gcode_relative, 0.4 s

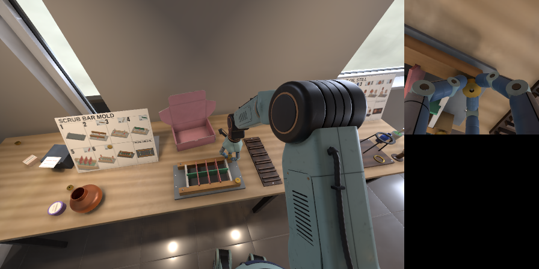R 486 136 70, -1 0 -100, 25 -97 0, 18, tips 0 -16 145, 15 6 145, -16 11 146. Base. Head 8 50. Camera 49 221 746, 64 9 -77, 14 -99 0

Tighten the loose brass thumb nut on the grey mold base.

G91 G1 X0.0 Y0.0 Z0.0 A0.0 B0.0 C0.0 S24.3
M100 (thumb) -1.0 -17.4 7.3
M100 (index) 27.4 -1.7 11.3
M100 (middle) -18.4 24.4 13.3
